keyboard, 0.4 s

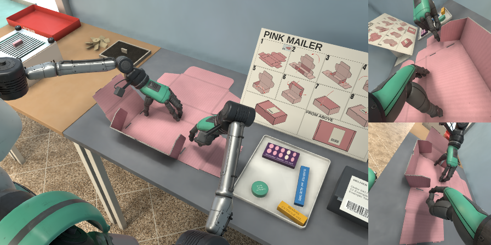R 37 736 599, 4 100 -6, -61 7 79, 0, tips 33 78 95, 29 110 121, 5 40 64, -10 38 59, -22 37 54. L -115 768 777, 3 100 0, -97 3 24, 96, tips 15 10 123, 21 -105 124, 4 -106 126, -13 -107 122, -28 -104 102. Base. Camera 783, -4 72 69, 100 5 0

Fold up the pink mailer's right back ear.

R> d77 r3 w34 k10 e6 l6
